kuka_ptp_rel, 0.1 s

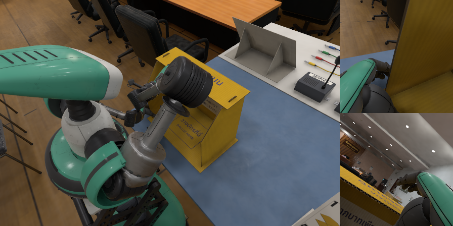R joints 139 3 -119 130 -147 103 -47, 453 53 349, 82 1 -57, 57 1 82, 96, tips 15 -12 123, 22 106 124, 4 106 125, -12 107 122, -28 102 104. L joints 5 52 -54 138 -24 -100 162, 359 205 45, 68 -19 -71, -13 -98 14, 96, tips 15 12 123, 21 -105 124, 4 -106 126, -12 -107 122, -29 -104 103. Torso joints 239. Base. Camera 71 -498 909, 31 57 -76, 80 -59 -12

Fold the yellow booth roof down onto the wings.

R: PTP_REL {A1 -0.07, A2 0.05, A3 -0.17, A4 -0.16, A5 -0.13, A6 -0.23, A7 -0.01}
L: PTP_REL {A1 0.12, A2 -0.11, A3 0.07, A4 -0.17, A5 0.17, A6 0.06, A7 -0.11}
SET_base({forward -17.7, left 0.0, turn_left 0.00})
